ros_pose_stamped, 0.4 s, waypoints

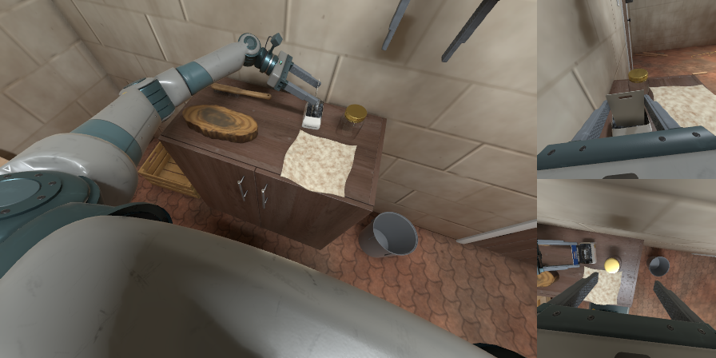R 725 -123 315, 0 0 -100, 0 -100 0, 128. L 737 93 122, 12 -90 -43, -99 -14 0, 78. Camera 118 25 590, 45 18 -88, 36 -93 0
right_pose: {position: {x: 0.7246, y: -0.1225, z: 0.3149}, orientation: {x: 1.000, y: 0.000, z: -0.001, w: 0.001}}
right_gripper: {position: 0.1280}
left_pose: {position: {x: 0.7375, y: 0.0931, z: 0.1217}, orientation: {x: 0.636, y: -0.555, z: 0.405, w: 0.351}}
left_gripper: {position: 0.0784}

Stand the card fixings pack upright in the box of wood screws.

right_pose: {position: {x: 0.7246, y: -0.1230, z: 0.3149}, orientation: {x: 1.000, y: 0.000, z: -0.001, w: 0.000}}
left_pose: {position: {x: 0.7370, y: 0.0931, z: 0.1088}, orientation: {x: 0.641, y: -0.550, z: 0.406, w: 0.348}}
left_gripper: {position: 0.0720}
